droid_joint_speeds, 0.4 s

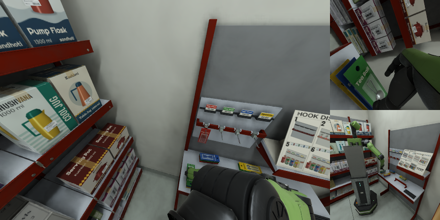R joints -44 40 86 5 -7, 220 -431 93, 30 -43 -85, 81 59 -1, 40, tips 15 9 125, 15 84 125, 6 44 74, -10 40 66. Torso joints 936. Base. Head -44 38. Camera 111 -61 924, 56 -55 -62, -70 -71 0

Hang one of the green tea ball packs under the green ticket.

[0.19, -0.14, -0.29, 0.15, -0.15, 0.59, 0.000, 0.000, 0.000, 0.000, 0.000, 0.000, 0.000, 0.000, 0.000, 0.000, 0.000, 0.000, 0.000, 0.000, 0.000, 0.000, 0.00, 0.00]
